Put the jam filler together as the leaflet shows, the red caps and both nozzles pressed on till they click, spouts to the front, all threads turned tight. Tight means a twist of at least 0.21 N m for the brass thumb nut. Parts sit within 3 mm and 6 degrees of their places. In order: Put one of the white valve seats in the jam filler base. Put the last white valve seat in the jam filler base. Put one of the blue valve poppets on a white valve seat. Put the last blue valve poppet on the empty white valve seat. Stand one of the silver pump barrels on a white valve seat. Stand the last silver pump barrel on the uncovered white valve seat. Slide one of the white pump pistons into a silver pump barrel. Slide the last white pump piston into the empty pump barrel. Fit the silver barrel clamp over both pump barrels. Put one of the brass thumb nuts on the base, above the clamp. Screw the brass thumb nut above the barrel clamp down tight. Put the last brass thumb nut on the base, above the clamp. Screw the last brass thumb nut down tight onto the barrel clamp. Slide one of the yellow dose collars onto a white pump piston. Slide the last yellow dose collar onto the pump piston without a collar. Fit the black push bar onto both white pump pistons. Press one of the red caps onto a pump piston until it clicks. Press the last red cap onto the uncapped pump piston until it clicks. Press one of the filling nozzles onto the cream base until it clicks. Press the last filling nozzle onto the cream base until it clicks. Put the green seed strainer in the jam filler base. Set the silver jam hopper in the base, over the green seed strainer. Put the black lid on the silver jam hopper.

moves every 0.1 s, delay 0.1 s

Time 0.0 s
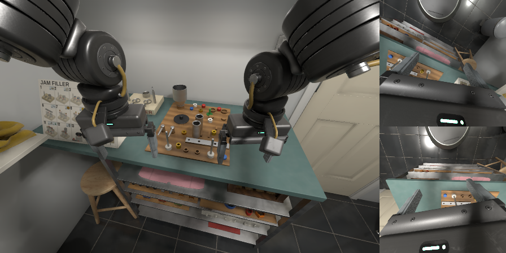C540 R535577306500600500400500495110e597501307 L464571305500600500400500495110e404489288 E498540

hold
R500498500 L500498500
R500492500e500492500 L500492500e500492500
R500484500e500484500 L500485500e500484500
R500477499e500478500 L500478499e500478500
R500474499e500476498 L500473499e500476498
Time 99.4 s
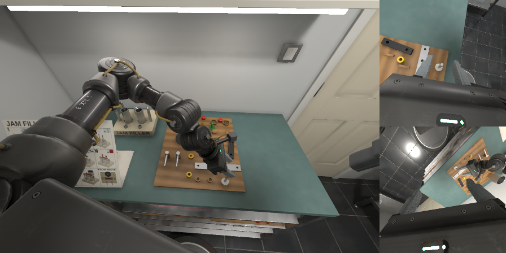C546 R563543264489598516417482553110e629486223 L540628315564577496494500400050e446556352 E521546

L499524499
L499520500
L499512500
L500504500
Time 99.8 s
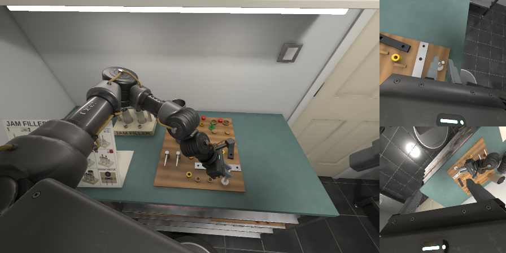C546 R563543264489598516417482553110e629486223 L540636315564577496494500400021e445564351 E521546

hold
L500500500500500500479
L500500500
hold
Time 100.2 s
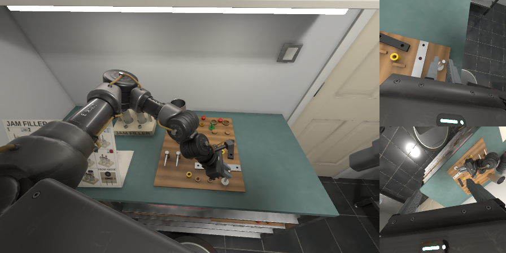C546 R563543264489598516417482553110e629486223 L540637315564577496494500400021e445565351 E521546

hold
hold
hold
hold
hold
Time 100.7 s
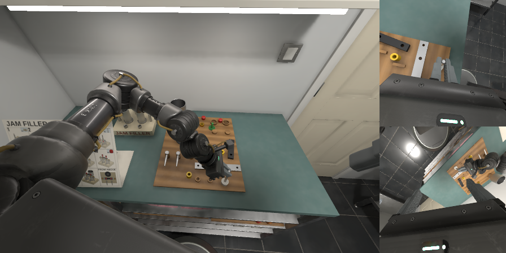C546 R563543264489598516417482553110e629487223 L540637315564577496494500400009e445565351 E521546

L498491501
L495482504500499500500
L486475512500497500500
L475474521500495500500
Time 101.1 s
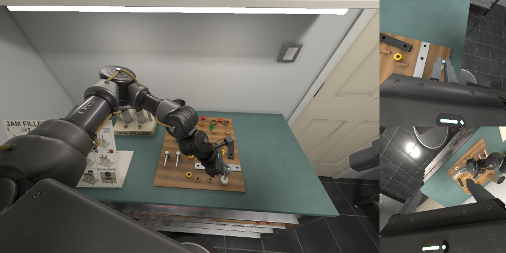C546 R563543264489598516417482553110e629486223 L538633316564577497495500400009e444562351 E521546

L466474528500493500500e457474498
L461477532500491500500e452476495
L459479533500491500500e448480491
L459481534500491500500e445483487
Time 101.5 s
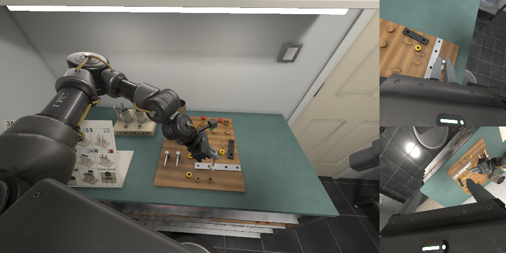C546 R563543264489598516417482553110e629486223 L524622328564577504506500400009e428552351 E521546

L459481535500491500500
L459482535500491500500
L458483535500491500500
L458484534500491500500
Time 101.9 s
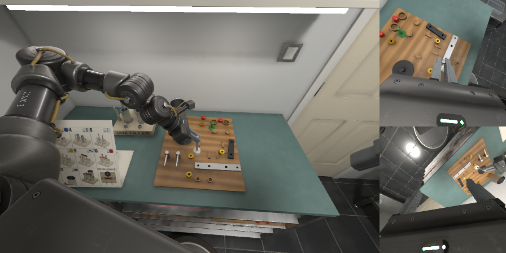C546 R563543264489598516417482553110e629486223 L507614342563577512519500402009e406546344 E521546

L458483535500490500500e461492477
L458483536501490500500e463493476
L458483535501491500500e467495476
L458484535500491501500e469497477
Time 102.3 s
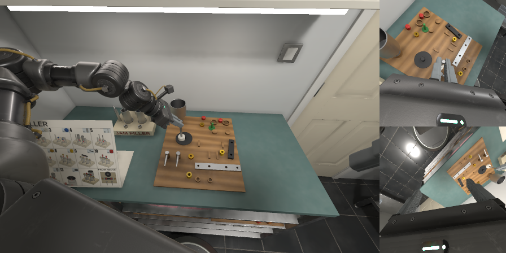C546 R563543264489598516417482553110e629487223 L490608356561576521532500405009e389544335 E521546

L458484535500491501500e475497479
L458484534500491500500
L458483535500490500500
L458483535500490500500
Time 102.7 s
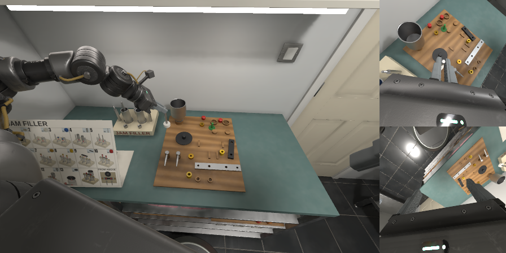C546 R563543264489598516417482553110e629486223 L472601370558577528544500410009e377543325 E521546

L457484535500490500500
L457486535500491500500
L457488535500491501500
L456491536501490501500e494497493
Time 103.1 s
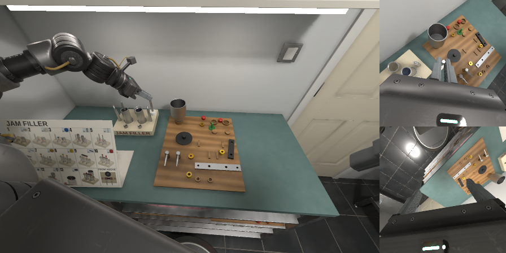C546 R563543264489598516417482553110e629486223 L454595385554577535555499417009e371544320 E521546

L457496536501490500500
L458503535500490500500
L464514529500492500500
L473522522500494501500
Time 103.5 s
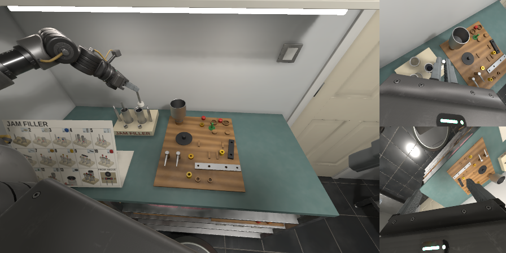C546 R563544264489598516417482553110e629487223 L437595399549577542566499425009e370544318 E521546

L484525513501496501500
L493520506
L498512501
hold
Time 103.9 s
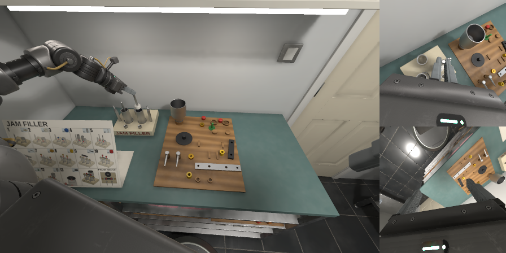C546 R563544263489598516417482553110e629487223 L431604404546577545569500428009e370547318 E521546

hold
hold
L500500500
L500502500
L500506500499499500500
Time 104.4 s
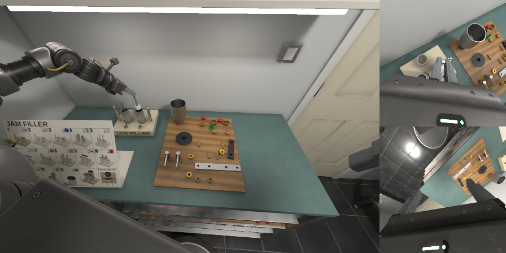C546 R563544264489598516417482553110e629487223 L430604404546577545569500428009e370547318 E521546

L500510500
L501513500
L501516500
L500519499
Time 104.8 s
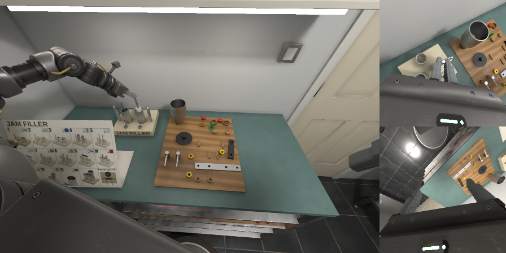C546 R563544264489598516417482553110e629487223 L431609404546577544570500428009e370548319 E521546

L499520499
L499520499
L500519500
L501517500
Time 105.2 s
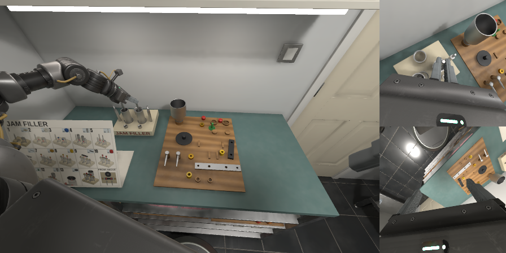C546 R563544264489598516417482553110e629487223 L431617404546577544570500429009e370551319 E521546

L500512499
L500506499
hold
hold
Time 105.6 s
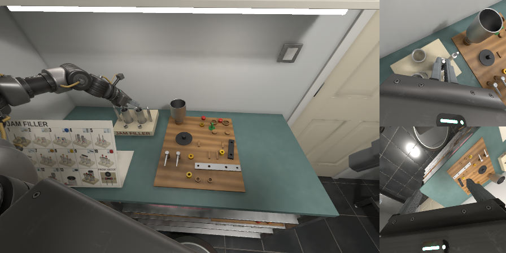C546 R563544264489598516417482553110e629487223 L431621404546577545570500428009e370553319 E521546

hold
L500501500499500500510
L500501500500500500508
hold
hold
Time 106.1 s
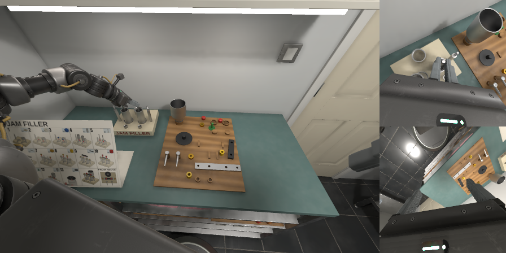C546 R563544264489598516417482553110e629487223 L431622404546577545570500428018e370553319 E521546

hold
hold
hold
Le502496500
Le502492501
